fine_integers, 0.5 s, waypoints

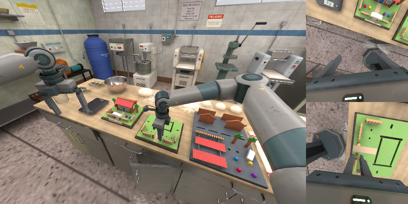R 525 -87 72, 0 -1 -100, 89 -46 0, 21. L 575 366 252, 0 0 -100, 0 -100 0, 128. Base. Camera 144 -6 594, 81 -7 -58, -9 -100 0
52482,-8714,7225,26766,16307,-152,2105,57543,36626,25169,31414,-7,-41,12800,0,0,0

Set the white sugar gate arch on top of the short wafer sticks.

50097,-17038,12208,25025,18835,-121,2105,57520,36609,25185,31424,-5,-22,12800,-15,2,3
